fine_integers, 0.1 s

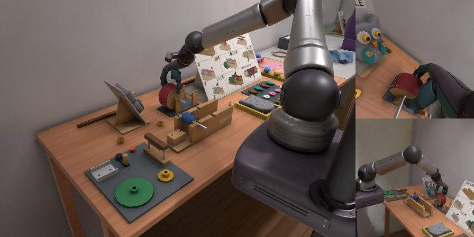R 611 -173 95, 0 0 -100, 99 -13 0, 65, tips 15 7 124, 24 87 126, 6 86 125, -10 40 66, -22 39 59. Base. Camera -58 584 556, 55 -66 -52, -77 -64 0
61138,-17269,9521,-23599,-20729,-7,6501,1533,657,12438,2383,8689,12565,633,8627,12519,-1006,4047,6575,-2160,3942,5947,0,0,0

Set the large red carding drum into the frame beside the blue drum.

61107,-17259,9040,-23603,-20731,-18,6538,1540,619,12440,2381,8674,12566,629,8715,12518,-1008,4044,6534,-2154,3947,5929,-6,-1,0
